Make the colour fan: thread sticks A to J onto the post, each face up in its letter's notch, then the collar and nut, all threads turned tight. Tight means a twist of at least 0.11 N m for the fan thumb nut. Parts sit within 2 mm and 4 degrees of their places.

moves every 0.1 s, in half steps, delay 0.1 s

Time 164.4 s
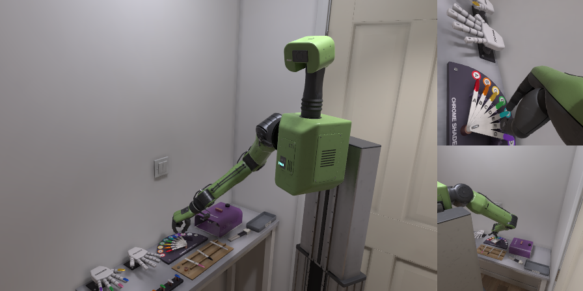C516 R456710595489596524401492487006t515532624i515562625m506543574r490540565e542621607

R495506468482568497500
R497506470482568497500m500500499
R499504469482570497500m500500499
R503502466484570496500
R509500460486570494500
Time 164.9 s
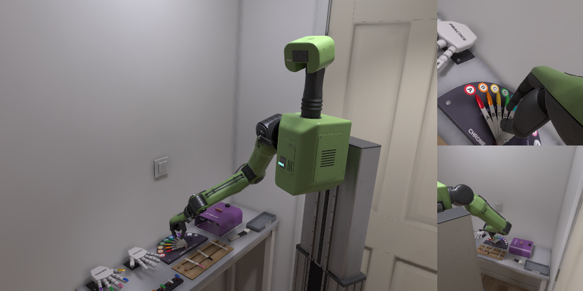C516 R456711586503600509413499549006t515532624i515562625m506543572r490540564e540633596

R516496456487568491500
R527492449490568488500
R536492446494570485500
R548496444496570480500
R553502447500568477500
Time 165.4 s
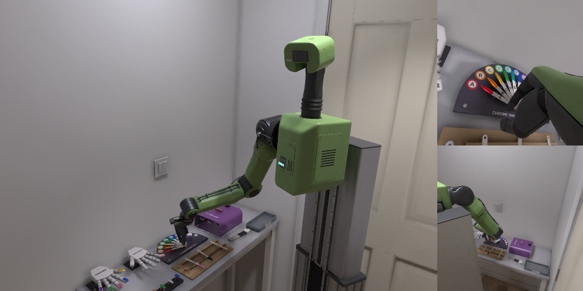C516 R462710572513599494459511590006t515532624i515562625m506543571r490540564e535643582

R552512456503568476500
R546520464510566476500
R534528473515566479500
R520534482518566484500
R509536489523564487500
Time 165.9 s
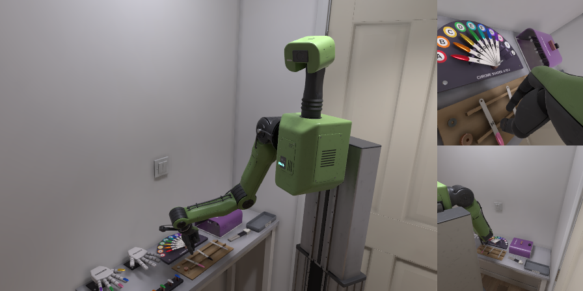C516 R474715562526596489526504596006t515532624i515562625m506543571r490540564e524648561

R504532493526560490500
R503520497523544493500
R504510499516526497500
R503504503508512500500
hold
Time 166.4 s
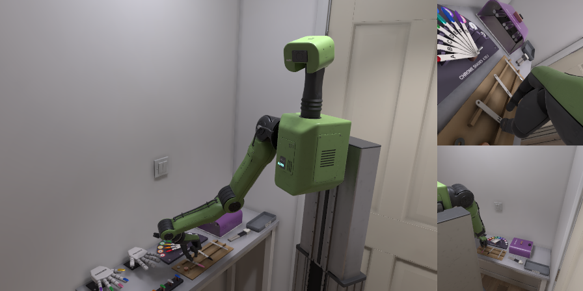C516 R475720561528596495557487581006t515532624i515562625m506543571r490540564e513646553

hold
hold
hold
hold
R500502500
R500508500498500501500
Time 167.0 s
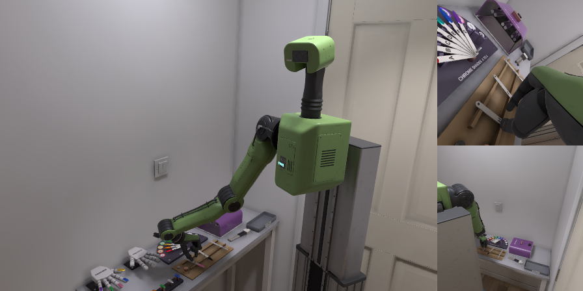C516 R475720561528596495557487581006t515532624i515562625m506543571r490540564e513646553

R499516498
R499518498
R499518498498500501500
R500514500
R500512500498500501500
